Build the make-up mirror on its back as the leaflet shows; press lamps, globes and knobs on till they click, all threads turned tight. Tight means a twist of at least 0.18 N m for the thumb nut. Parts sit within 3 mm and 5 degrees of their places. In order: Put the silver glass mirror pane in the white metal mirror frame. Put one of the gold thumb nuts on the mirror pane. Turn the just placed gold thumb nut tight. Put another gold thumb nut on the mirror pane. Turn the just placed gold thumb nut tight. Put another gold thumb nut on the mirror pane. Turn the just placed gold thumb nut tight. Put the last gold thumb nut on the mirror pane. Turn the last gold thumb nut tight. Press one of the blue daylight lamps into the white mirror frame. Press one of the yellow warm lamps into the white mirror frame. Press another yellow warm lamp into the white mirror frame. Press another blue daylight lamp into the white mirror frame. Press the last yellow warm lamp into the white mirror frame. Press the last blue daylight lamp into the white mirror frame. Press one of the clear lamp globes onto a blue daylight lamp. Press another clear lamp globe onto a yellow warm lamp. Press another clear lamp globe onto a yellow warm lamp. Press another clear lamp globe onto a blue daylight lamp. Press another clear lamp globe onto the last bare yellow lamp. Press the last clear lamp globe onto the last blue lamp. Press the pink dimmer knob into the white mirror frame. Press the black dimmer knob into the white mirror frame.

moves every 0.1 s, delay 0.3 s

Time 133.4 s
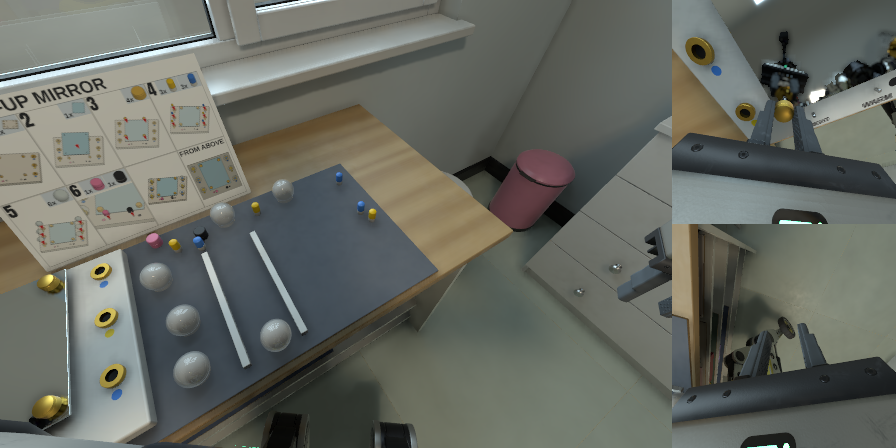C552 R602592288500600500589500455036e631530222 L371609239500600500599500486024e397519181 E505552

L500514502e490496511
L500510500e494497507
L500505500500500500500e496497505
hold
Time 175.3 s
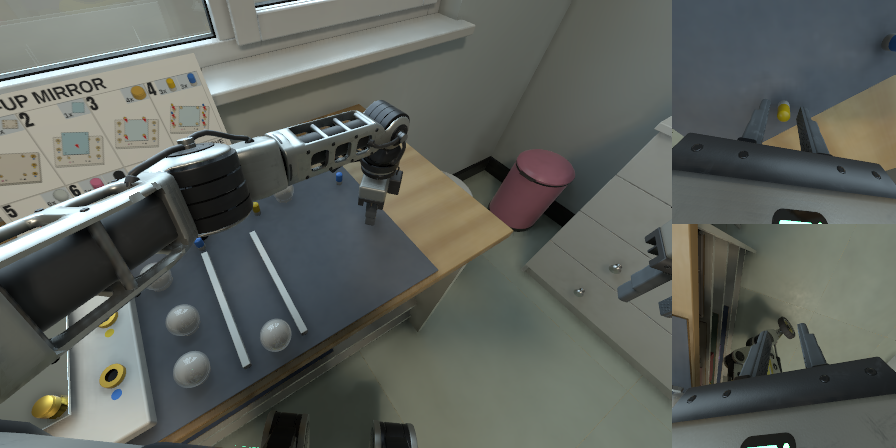C552 R602592288500600500589500455036e631530222 L520622350500600500526500596033e466555304 E505552

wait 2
L497486500
L493472500500501500500
L483464498
L473464495
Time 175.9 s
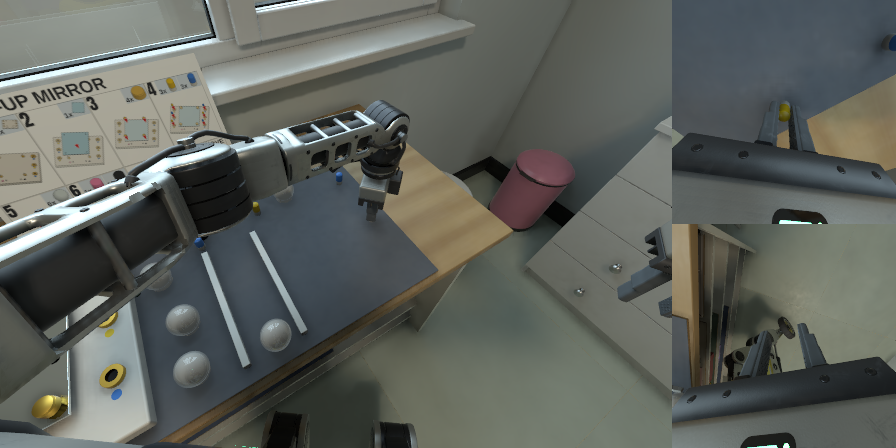C552 R602592288500600500589500455036e631530222 L519620350500600500526500596014e465555304 E505552

L462468494499501500500
L455476493e452499502
L451485492499501501500
L449492491499501501500
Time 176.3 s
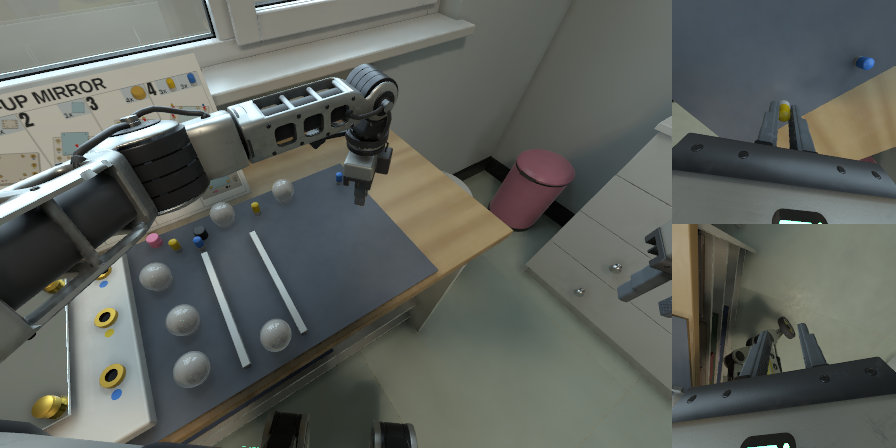C552 R602592288500600500589500455036e631530222 L511606349501600501527499596014e454551307 E505552

L448497492499501500500
L448500492500501500500
L448501491500502500500
L449500491
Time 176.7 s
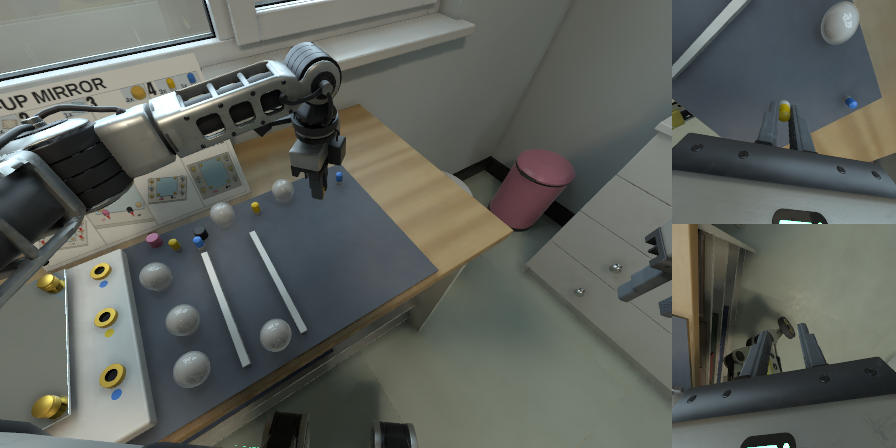C552 R602592288500600500589500455036e631530222 L487600345500600500529500596014e427551305 E505552

L449501492
L448501492499501501500
L448500492
L449500492500501500500
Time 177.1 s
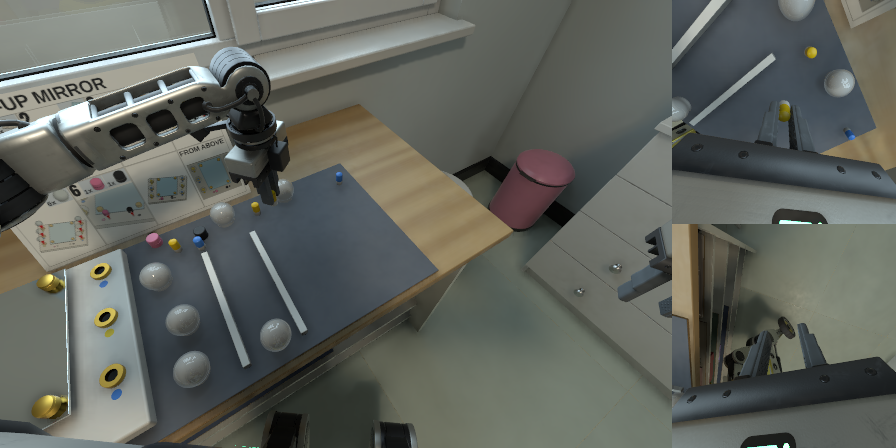C552 R602592288500600500589500455036e631530222 L468600342501600501531499595014e412551299 E505552

L449500492500501500500
L448500492
L449500492499501500500
L449501492
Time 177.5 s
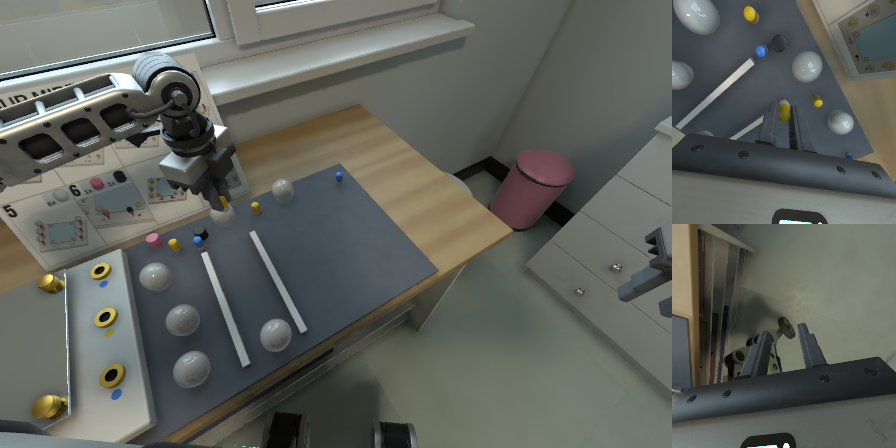C552 R602592288500600500589500455036e631530222 L443600338500600501532499595014e393547285 E505552

L449503492500501500500
L450506492
L458508493500501501500
L469510495
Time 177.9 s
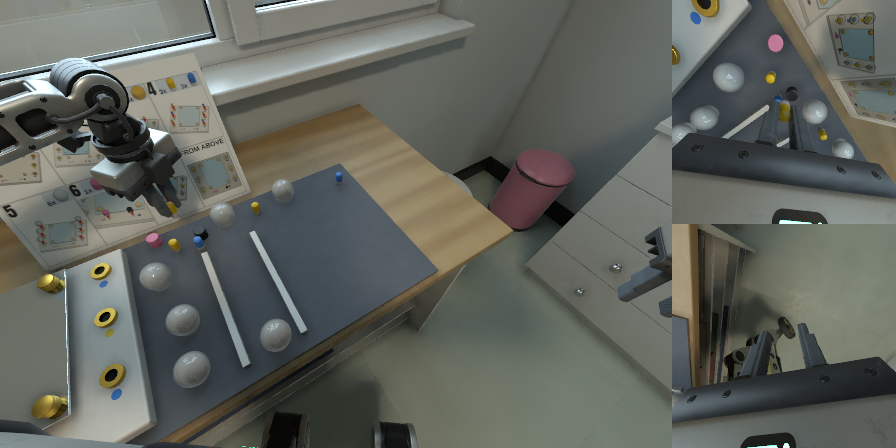C552 R602592288500600500589500455036e631530222 L420601334500600500534500594014e382543273 E505552

L483507497
L494502499500500500500
hold
hold
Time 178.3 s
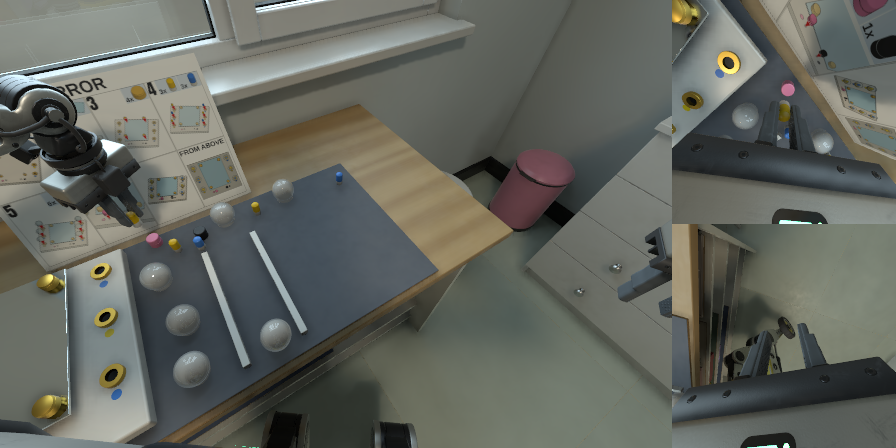C552 R602592288500600500589500455036e631530222 L407604332500600500535500594014e378541266 E505552

hold
B500500501
B500500506
B500500515
B500500527
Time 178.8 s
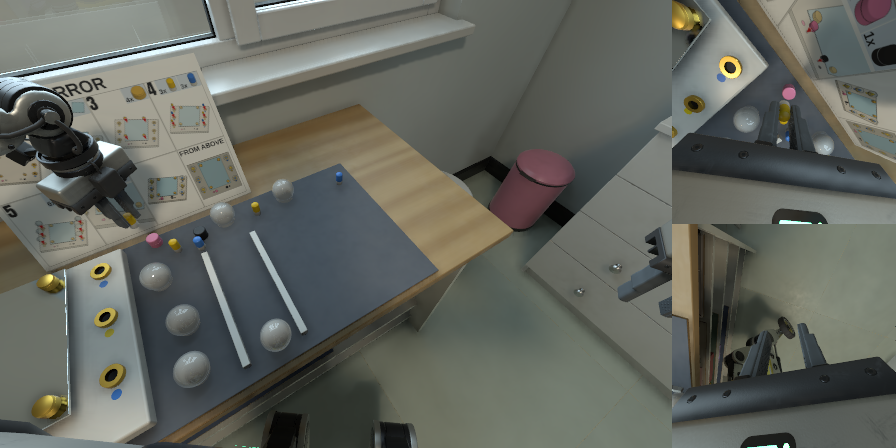C552 R602592288500600500589500455036e631530222 L406604332500600500535500594014e378541266 E505552

R499500501 B500500539
L499500499 B500500549
B500500557
B500500564
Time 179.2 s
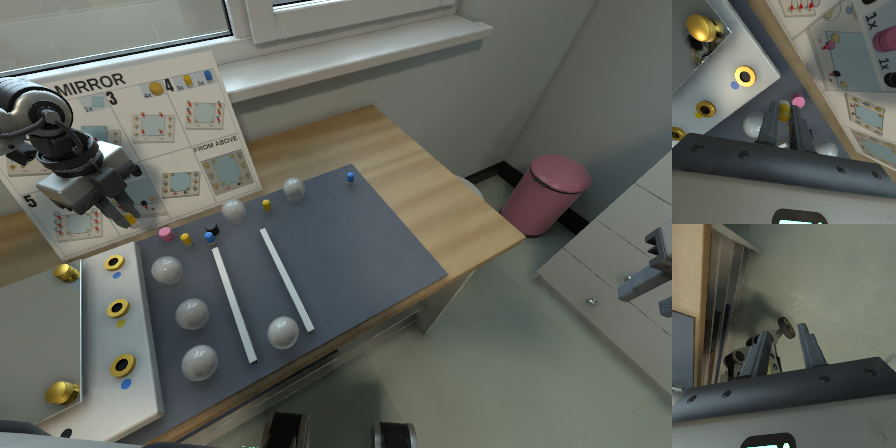C552 R602592288500600500589500455036e631530222 L406604332500600500535500594014e378541266 E505552

B500500570
B500500575
B500500578
L499500499 B500500580
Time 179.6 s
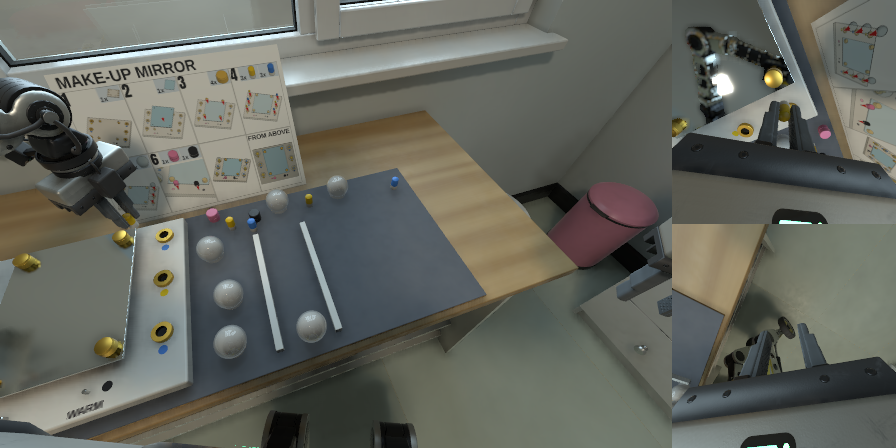C552 R602592288500600500589500455036e631530219 L406604332500600500535500594014e379541269 E505552

R500500501 B500500579
B500500576
R500500500 B500500572
B500500566
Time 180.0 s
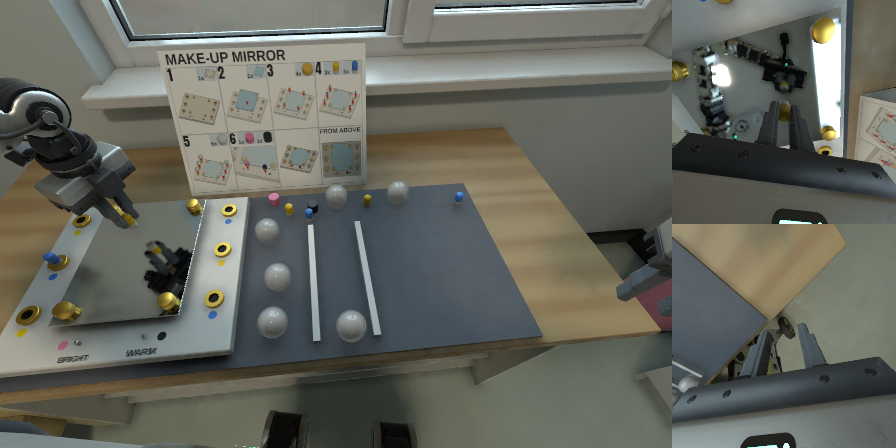C552 R602592288500600500589500455036e631530223 L406604331500600500535500594014e378540265 E505552

L500500501 B500500559
L501500501 B500500551
B500500542
R500500499 B500500531
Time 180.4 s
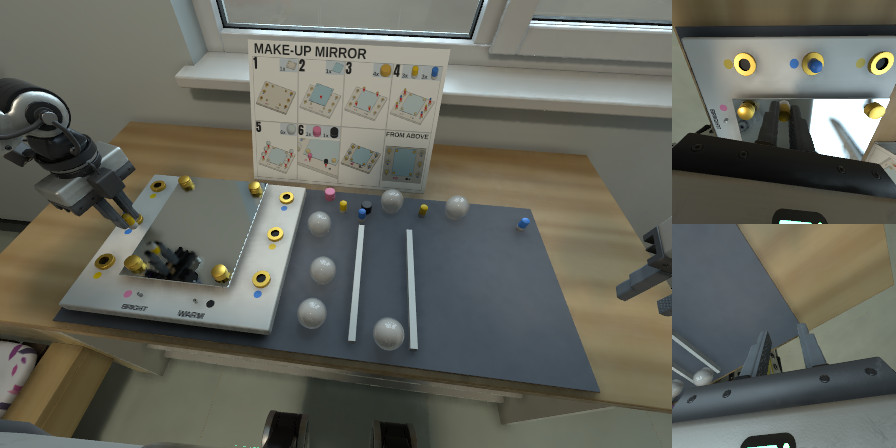C552 R602592288500600500589500455036e631530220 L406604331500600500535500594014e379540268 E505552

B500500520
R501500499 L501500501 B500500509
hold
hold
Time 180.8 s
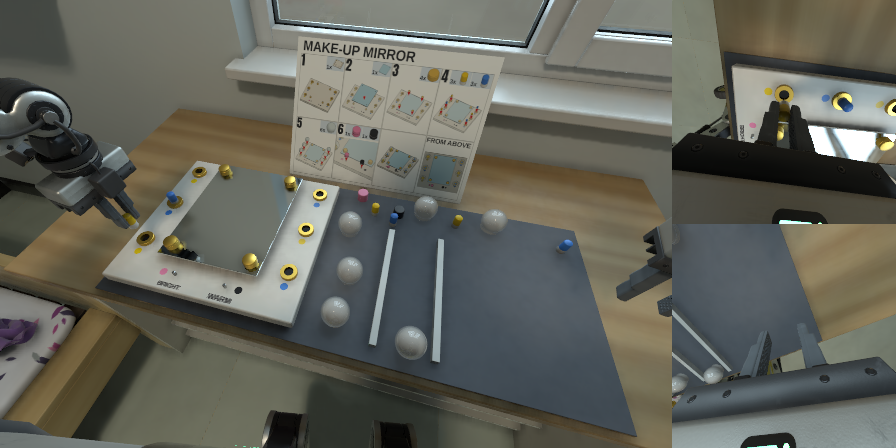C552 R602592288500600500589500455036e631530223 L406604332500600500535500594014e378541266 E505552

hold
hold
L503510502
L506519504
L505515503
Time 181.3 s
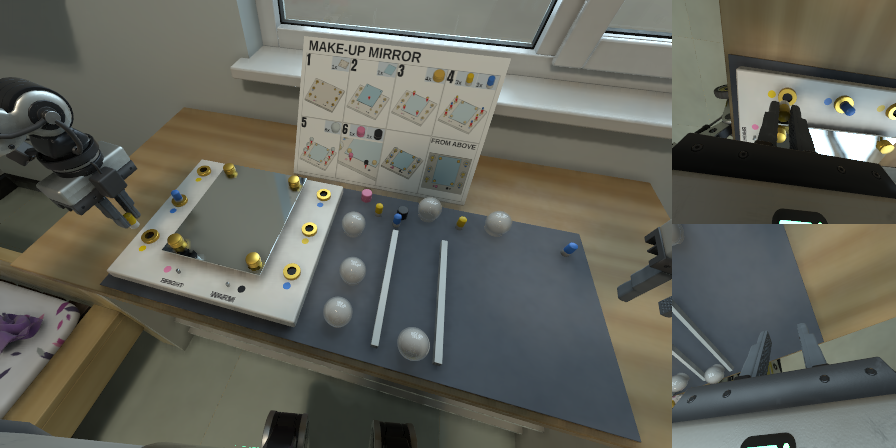C552 R602592288500600500589500455036e631530222 L406604332500600500535500594014e378541266 E505552

L502505501
hold
hold
L499508501
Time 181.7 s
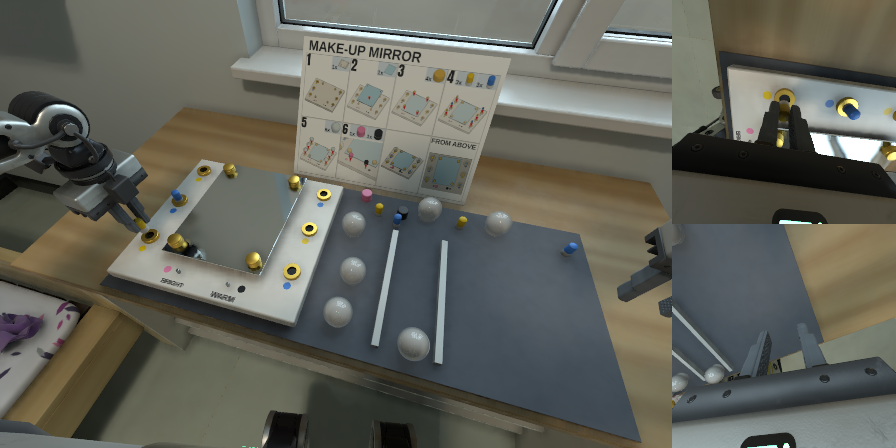C552 R602592288500600500589500455036e631530222 L408609333500600500535500594014e380543268 E505552

L499515501
L499515500
L500512499
L500510500
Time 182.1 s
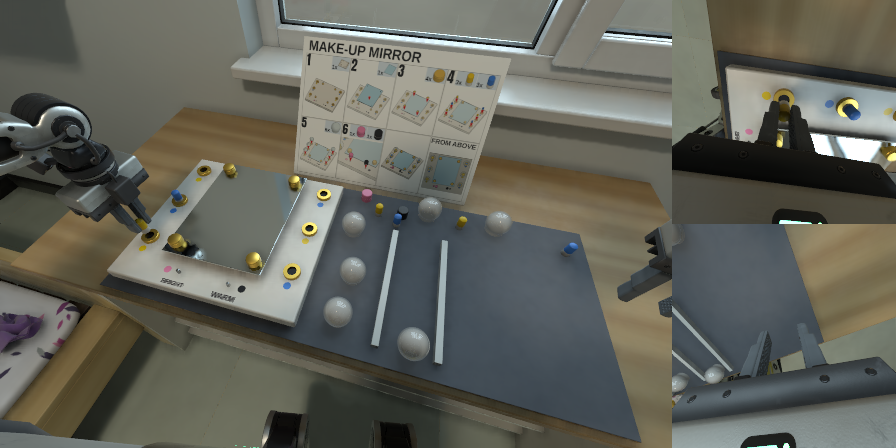C552 R602592288500600500589500455036e631530222 L408610333500600500535500594014e380543268 E505552

L500511500
hold
L500511500
hold
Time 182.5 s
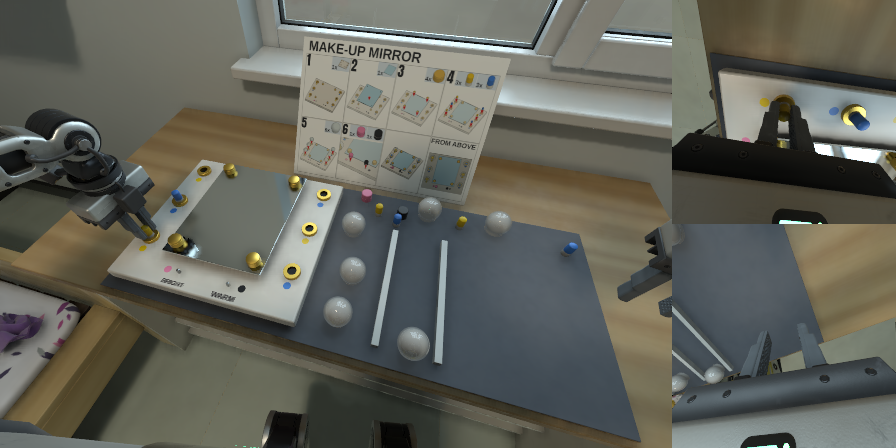C552 R602592288500600500589500455036e631530223 L408615334500600500535500594014e380545269 E505552

hold
L500506500
L500501500
L500498500
L500497500
L500496500
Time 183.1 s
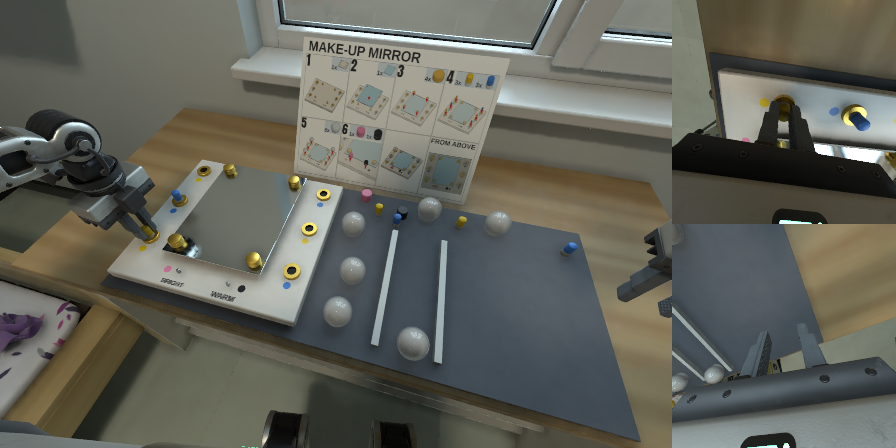C552 R602592288500600500589500455036e631530222 L408615333500600500535500594014e380545268 E505552

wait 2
R493500511500503500500 L500496500500500500516
R485501525500506500500 L500494500
R479502536500508500500 L500484500
R475503541500509500500 L500477497499499500500
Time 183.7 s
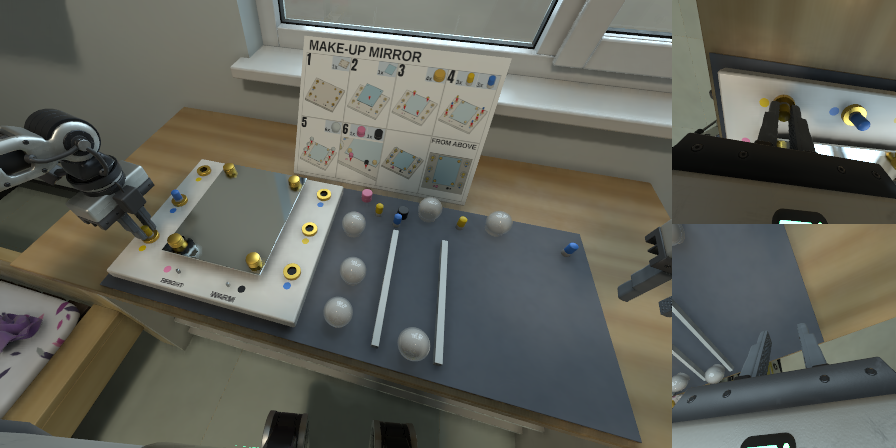C552 R602591288500600500589500454036e631530224 L408615333500600500535500594014e380545268 E505552

R473503544500509500500 L501469489
R472504545500510500500 L501464479500498500500
R473506545501510500500e481496552 L502467468500497500500
R473507544501510500500 L502475461
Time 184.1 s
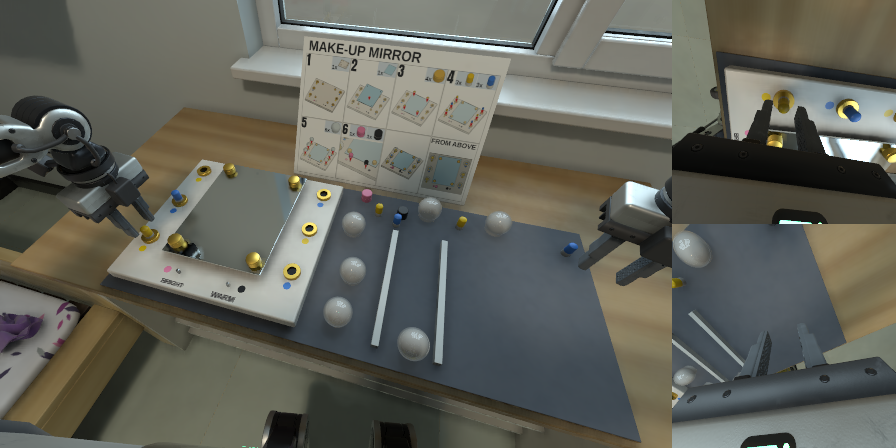C552 R594592302500600500584500445036e630528241 L408609333500600500534500594030e379543267 E505552

R473509544501510500500 L502483456499498500500
R473512544501510500500 L503488455499497500500
R474515544501510500500 L503493461
R476518541501510500500 L502497469
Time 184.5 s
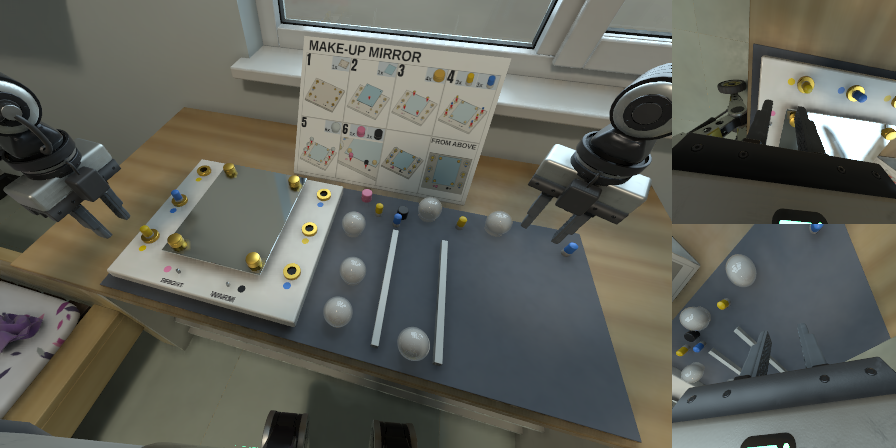C552 R580595323500600500573499432036e620527269 L409594318500600501531500595030e373533253 E505552

R482522531501508500500 L501500482499499500500
R488523520501506500500e480509518
R495515510500504500500
R499505504
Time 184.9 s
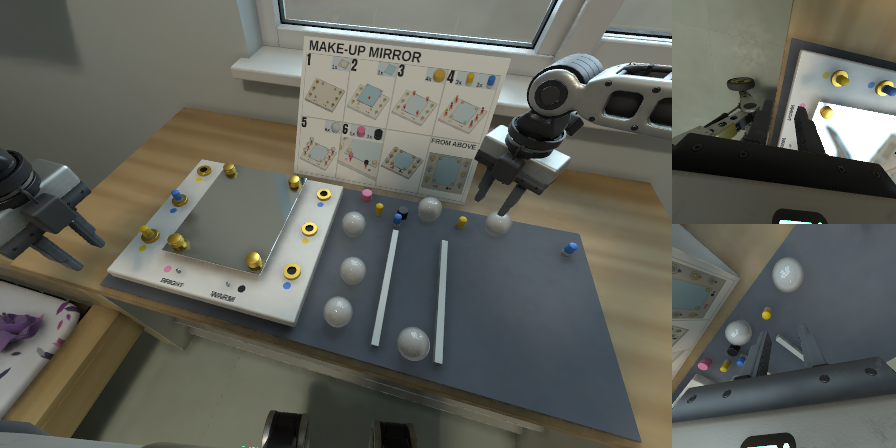C552 R570601340500600500564499423036e609530282 L410591304499600500529500596030e372527244 E505552

hold
hold
R501515498
R502529497
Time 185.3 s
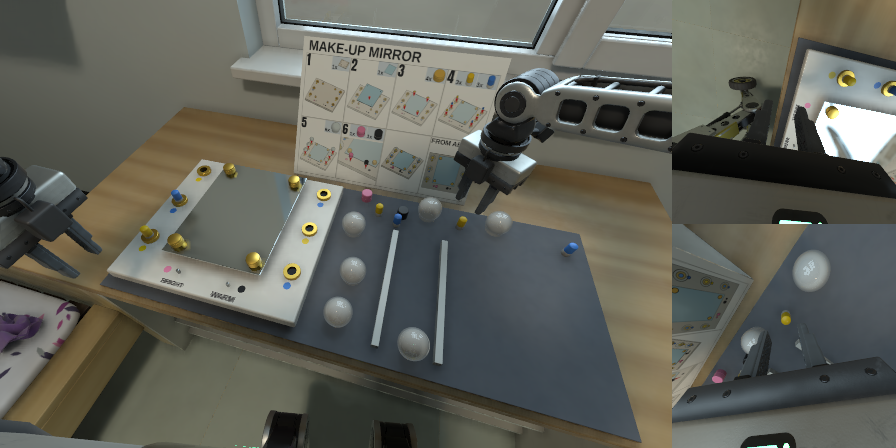C552 R567607345500600499559499419036e603533287 L410591302499600500528500596030e372526243 E505552

R502530497
R501522499
R500515500501500500500
R500511500
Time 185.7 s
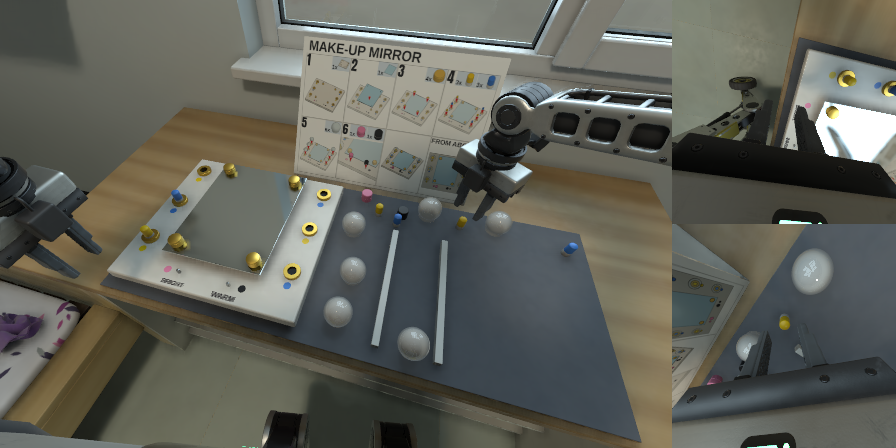C552 R568615344500600500559499419036e603537287 L410592302499600500528501596030e372526243 E505552

R500506499
hold
R500500500
hold
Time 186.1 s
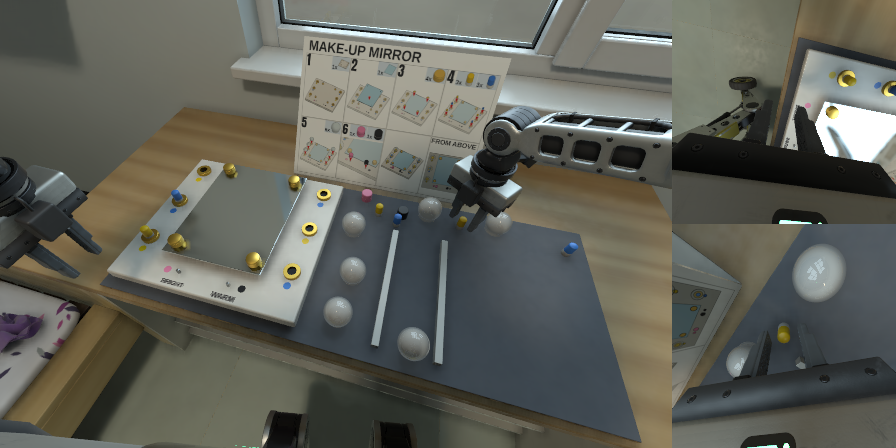C552 R568621344500600500559500419036e602540287 L410592302499600500528501596030e372526243 E505552

R500500501500500500464
hold
R500500500
hold
hold
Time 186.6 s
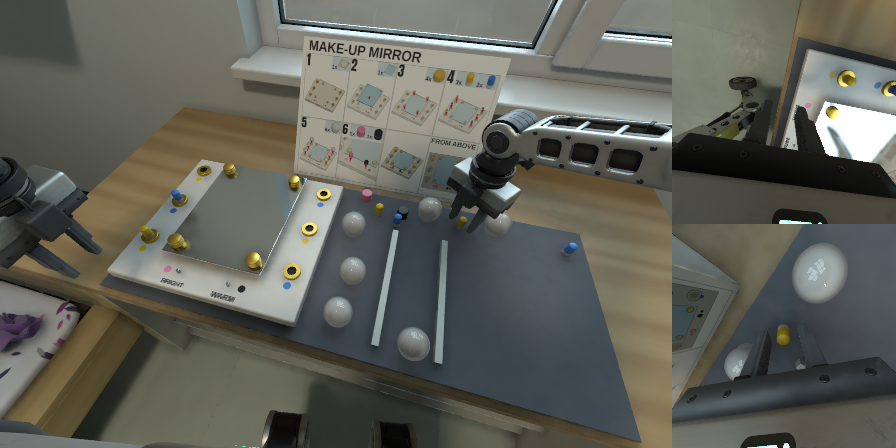C552 R568621344500600500559500419021e602540287 L410592302499600500528501596030e372526243 E505552

hold
R500485500
R499470500e505483499
R495463499
R488467498
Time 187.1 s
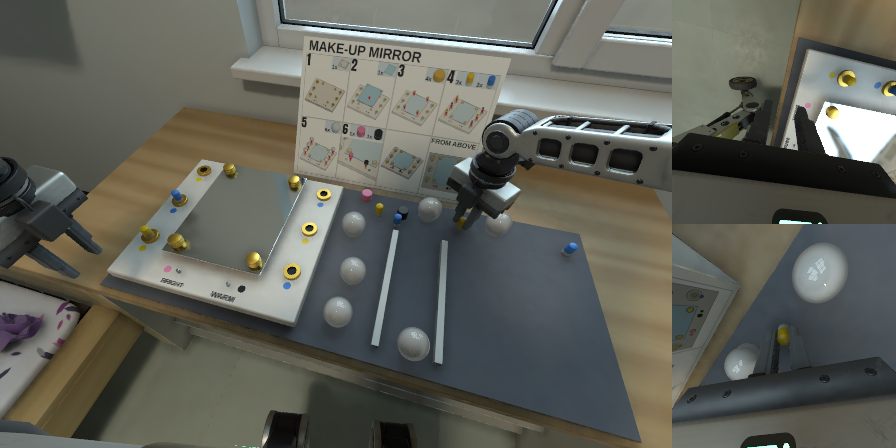C552 R568621344500600500559500419014e602540287 L410592302499600500528501596030e372526243 E505552

R473476498
R456485497
R446492495e475497518
R444496495e472497518
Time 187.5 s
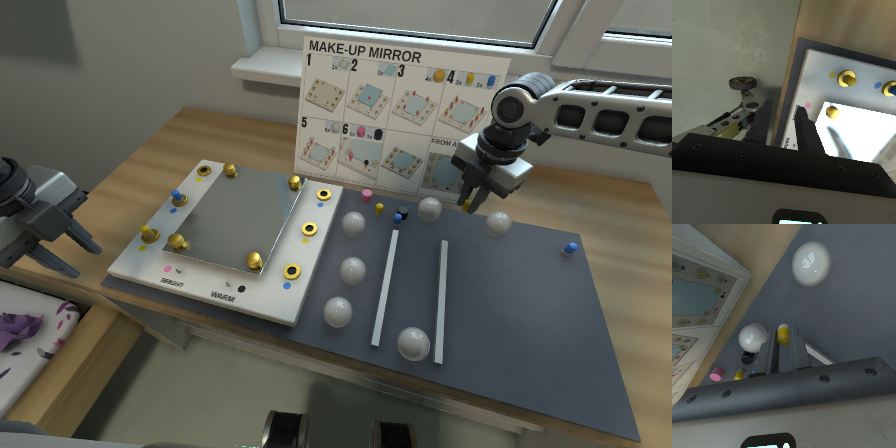C552 R564606344500600501559500419014e604533286 L410592302499600500528501596030e372526243 E505552

R444499495e468499518
R444500496e465501517
R444500496500500501500e462502516
R444501495
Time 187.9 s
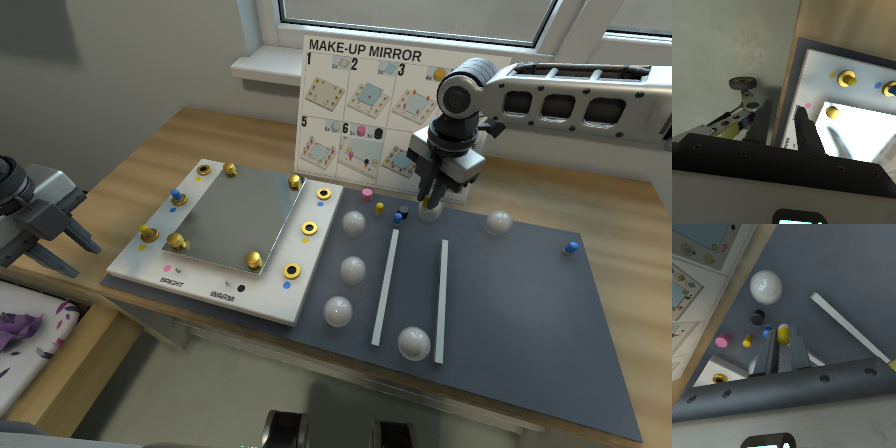C552 R538603342501600500559500419014e590531295 L410591302499600500528501596030e372526243 E505552

R444500495
R445501495
R445504495
R447507496e452505503
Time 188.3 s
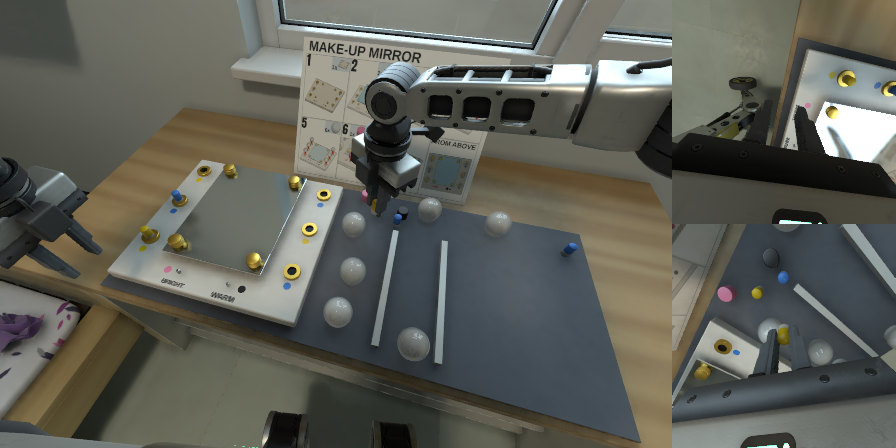C552 R517604340500600500559500419014e577533300 L410592302499600500528501596030e372526243 E505552

R456511497
R468514498
R483511498
hold
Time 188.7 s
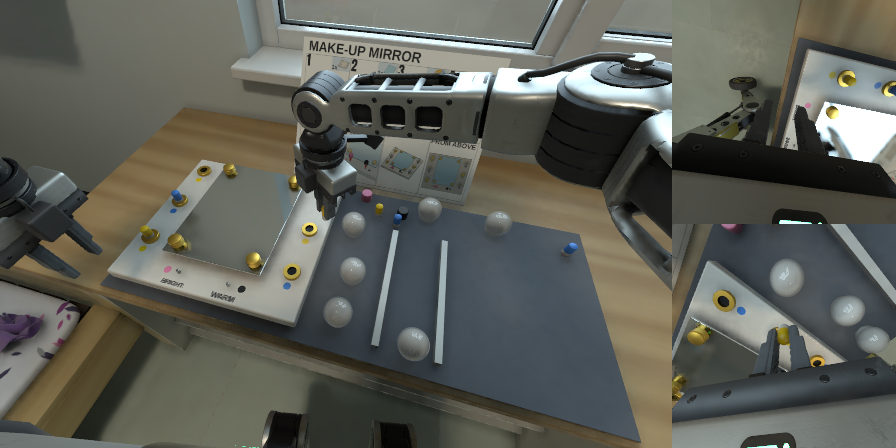C552 R492606338500600500559500419014e553536303 L410592302499600500528501596030e372526243 E505552

hold
hold
R501508501
R501516501
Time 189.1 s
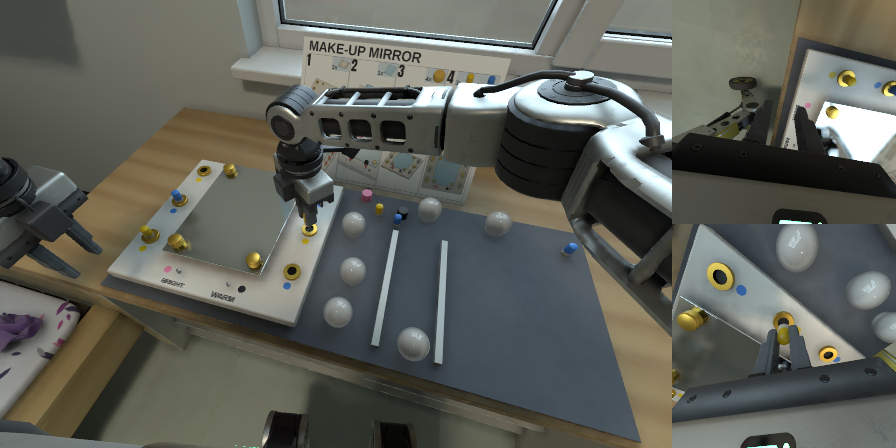C552 R488609337500600500559500419014e548538302 L410592302499600500528501596030e372526243 E505552

R500517501
R500512501
R500511500
R501513500
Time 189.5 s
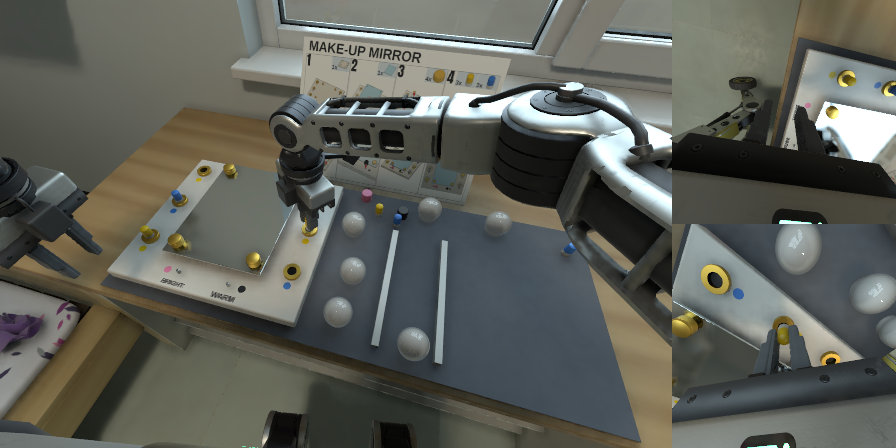C552 R488614338500600500559500419014e547541301 L410592302499600500528501596030e372526243 E505552

R501513500
hold
hold
hold
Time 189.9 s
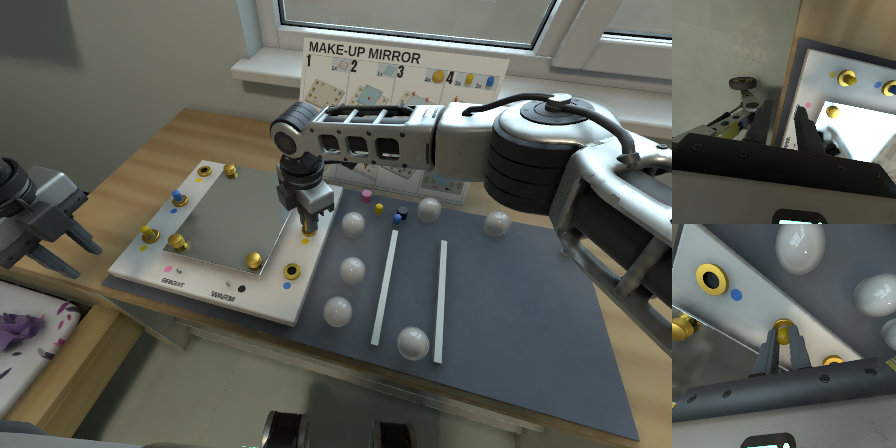C552 R488615338500600501559500419014e547542302 L410592303499600500528500596030e371526243 E505552

R501506500
R501501500
R500498500
R500497500
R500496500
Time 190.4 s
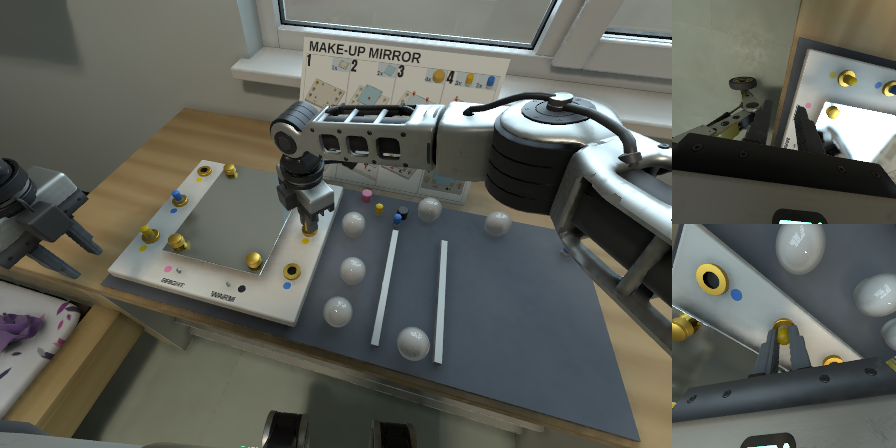C552 R488615338500600500559500419014e547542301 L410592302499600500528501596030e372526243 E505552

hold
hold
R500496500500500500516
hold
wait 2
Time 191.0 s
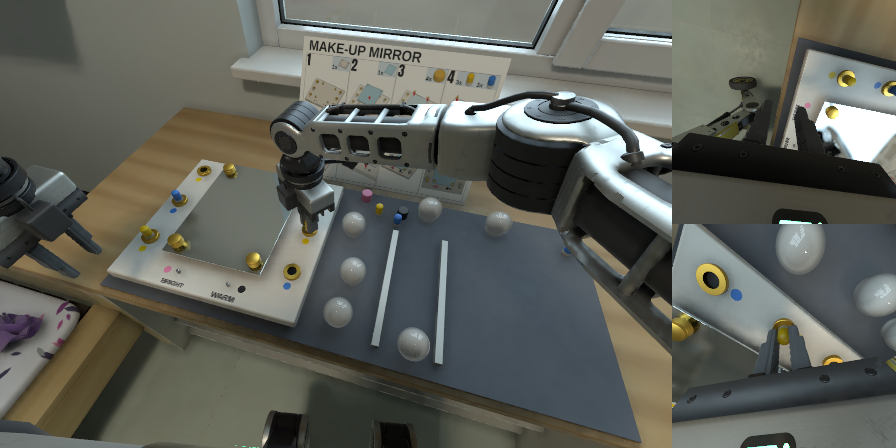C552 R488615337500600500559500419016e548542301 L410592302499600500528501596030e372526242 E505552

R502495500
R504483500e506487503
R515477499
R533480497500499500500
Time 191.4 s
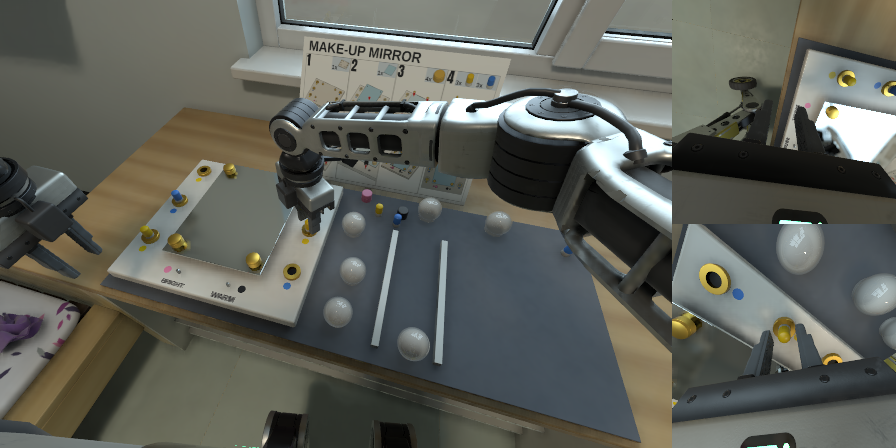C552 R488614338500600500559500419030e548541301 L410592302499600500528501596030e372526243 E505552

R548486496499499500506
R554491496499498500500
R556496496e551491492
R557499495500498500500e550493488
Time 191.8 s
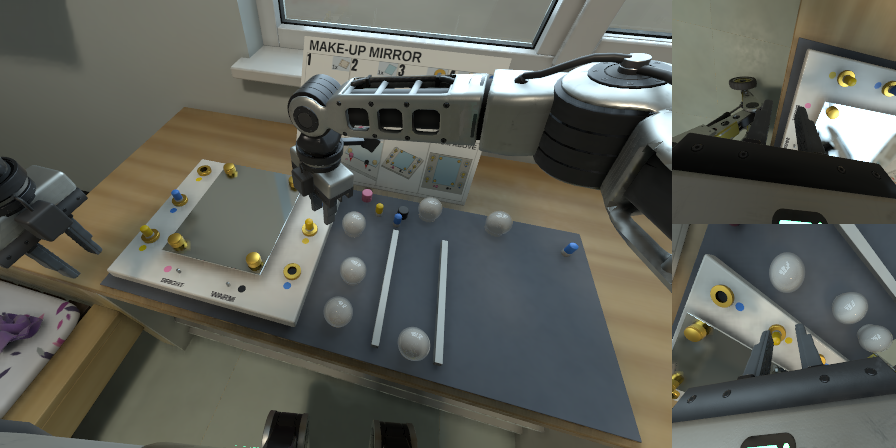C552 R501604337500600500559500420030e562534303 L410591302499600500528501596030e372526243 E505552

R557500495e549494484
R556500495499499499500e544497482
R556500496499499499500e542496479
R556500496500498500500e541495476
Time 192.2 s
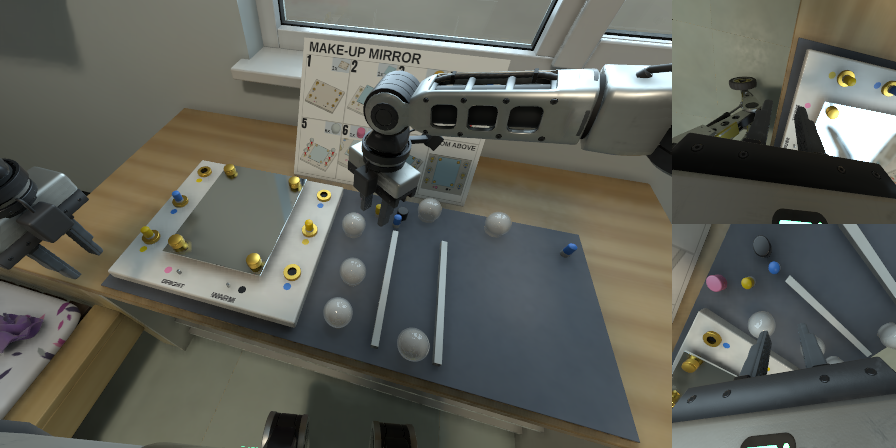C552 R522604335499600501562501421036e579532299 L410592302499600500528501596030e372526243 E505552

R557500496500498500500
R557500495
R556500496499499499500 L500500500
R556501496499498499500
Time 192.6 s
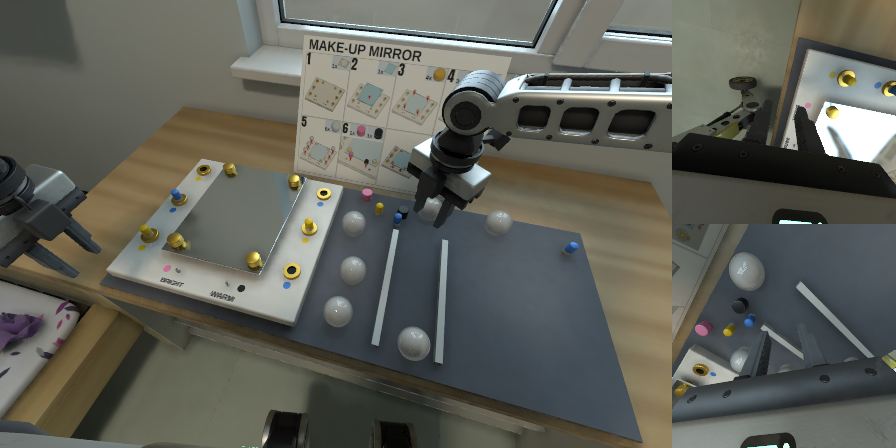C552 R546603333499600501563501423036e598529290 L410591302499600500528501596030e372526243 E505552

R556501496500498500500e525496472
R557500495
R557500496500499500500
R556501496500498499500
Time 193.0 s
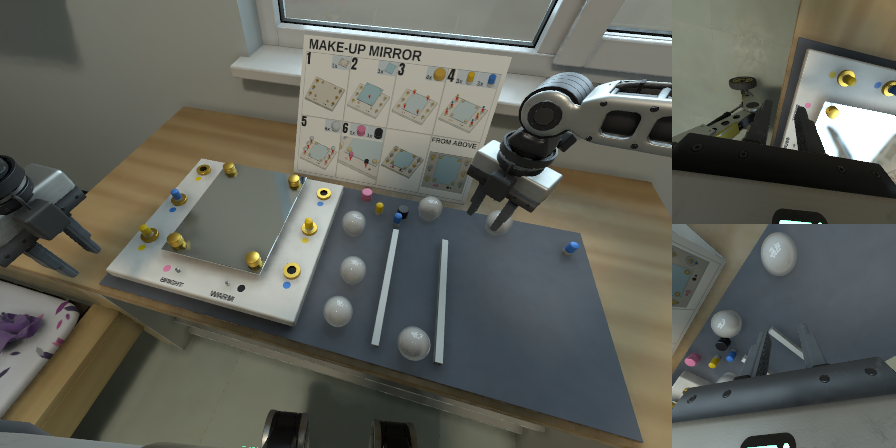C552 R571603331500600500565500424036e612530278 L410591302499600500528501596030e372526243 E505552

R556502496
R556503495500499500500
R551507496500499500500
R542510497500498499500e504501492
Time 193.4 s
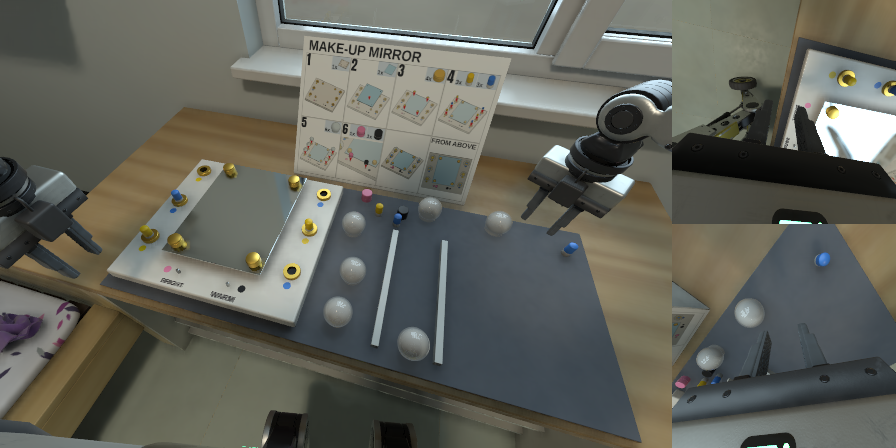C552 R598604329500600501567500426036e622530264 L410592302499600500528501596030e372526243 E505552

R528509498
R512504499
hold
hold
